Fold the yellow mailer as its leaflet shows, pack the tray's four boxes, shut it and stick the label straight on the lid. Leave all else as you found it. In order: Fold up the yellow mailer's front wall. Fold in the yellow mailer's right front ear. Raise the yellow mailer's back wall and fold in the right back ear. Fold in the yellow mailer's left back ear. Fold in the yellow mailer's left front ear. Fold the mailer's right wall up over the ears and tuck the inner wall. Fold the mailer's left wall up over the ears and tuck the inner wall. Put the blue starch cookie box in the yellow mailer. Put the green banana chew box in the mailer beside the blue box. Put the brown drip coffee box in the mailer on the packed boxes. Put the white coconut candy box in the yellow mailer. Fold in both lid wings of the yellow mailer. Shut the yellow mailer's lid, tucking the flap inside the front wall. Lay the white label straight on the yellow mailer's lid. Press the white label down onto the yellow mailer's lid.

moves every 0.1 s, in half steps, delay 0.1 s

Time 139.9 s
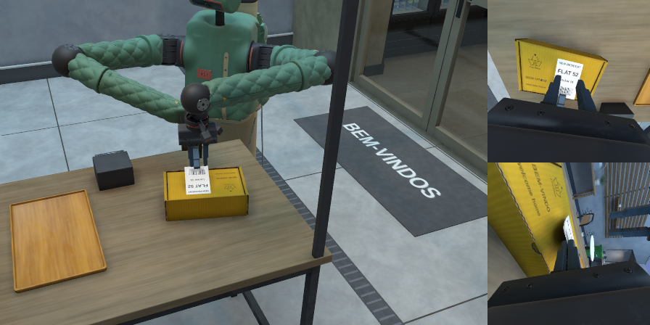C533 R465734602513534407505406466000e345678695 L468715580500600500401500486030e570663656

R496516514500500500511
hold
R499496504
R499492504
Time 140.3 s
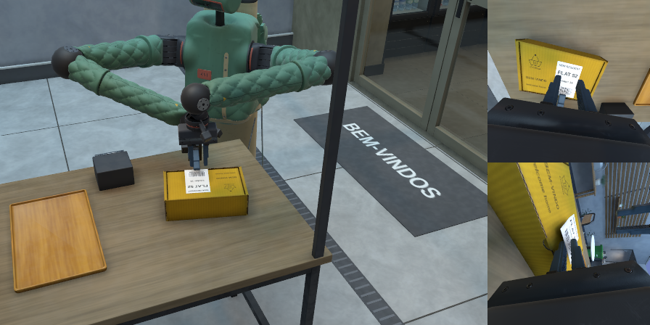C533 R465736603513534407505406466011e344679695 L469715580500600500401500486030e570663656

R499490504
R499492503
hold
hold
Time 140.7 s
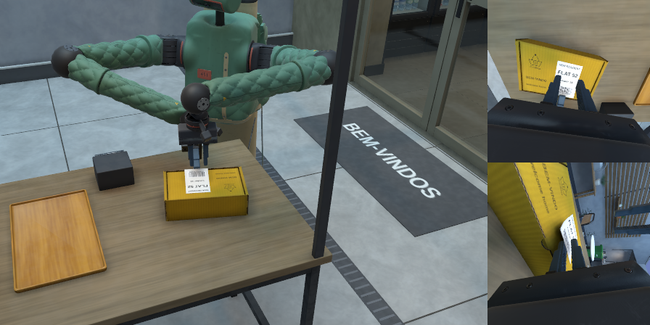C533 R465735604513534407505406466011e344679695 L469715580500600500401500486030e570663656

R495496531
R492496559 L497502503
R489504564e480510510 L497532503
R490520549e487516504 L497566503
